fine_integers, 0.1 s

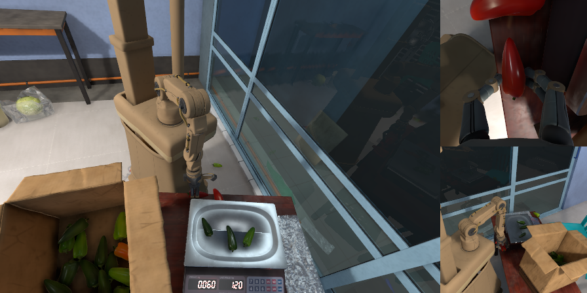R 319 -80 47, 19 -6 -98, 70 -70 17, 31, tips 0 -23 122, 10 22 123, -10 23 123. Camera 606 -394 825, -38 56 -73, 73 67 14
31881,-8039,4680,27738,11615,2281,3107,0,-2299,12197,967,2226,12307,-967,2270,12288

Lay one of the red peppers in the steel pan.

33772,-6208,8654,28173,10723,2697,1624,0,-1364,11929,967,1551,12144,-967,1593,12127
